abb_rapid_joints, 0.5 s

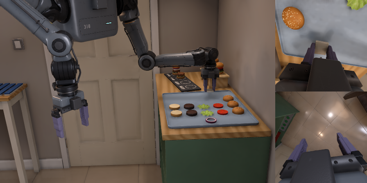R joints -46 123 10 122 -44 0 138, 353 -402 1046, 0 0 -100, 0 -100 0, 94. L joints 8 10 30 87 33 -100 -113, 391 533 916, 1 0 -100, -76 -65 0, 37. Torso joints 584. Base. Camera 1095 -907 1460, -62 71 -33, 76 64 -6
T_ROB_R: MoveAbsJ [-46.1,123.1,9.7,121.6,-44.0,0.2,138.2], vmax, fine, tool0;
T_ROB_R: g_MoveTo 94.0;
T_ROB_L: MoveAbsJ [7.5,10.0,29.5,86.7,33.2,-99.5,-113.2], vmax, fine, tool0;
T_ROB_L: g_MoveTo 37.3;
Set_torso [584.0];
Set_base [0.0,0.0,0.0];

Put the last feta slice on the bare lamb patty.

T_ROB_R: MoveAbsJ [-45.9,123.1,9.7,121.6,-44.1,0.2,138.3], vmax, fine, tool0;
T_ROB_L: MoveAbsJ [1.6,10.1,45.7,92.1,30.3,-102.0,-122.9], vmax, fine, tool0;
T_ROB_L: g_MoveTo 35.8;
